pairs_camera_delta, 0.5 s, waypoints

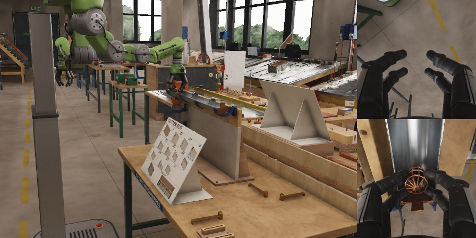R -7 -169 2008, -1 98 22, -92 7 -38, 25, tips 19 -20 146, 18 20 146, -18 21 147, -18 -20 145. L -746 -229 2262, -2 98 22, -98 -6 20, 33, tips 19 24 146, 18 -25 147, -18 -24 147, -18 24 147. Base. Camera 647, 2 -97 -22

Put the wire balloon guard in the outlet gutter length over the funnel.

R: position x=+0 y=-3 z=-1 grip=+5 thumb thumb_x=+0 thumb_y=-2 thumb_z=+0 index index_x=+0 index_y=+3 index_z=+0 middle middle_x=+0 middle_y=+2 middle_z=+0 ring ring_x=+0 ring_y=-2 ring_z=+0 | L: position x=+1 y=+0 z=+0 grip=+1 thumb thumb_x=+0 thumb_y=+0 thumb_z=+0 index index_x=+0 index_y=-1 index_z=+0 middle middle_x=+0 middle_y=+1 middle_z=-1 ring ring_x=+0 ring_y=+0 ring_z=+0 | base forward=+0 left=+0 turn_left=+0.0
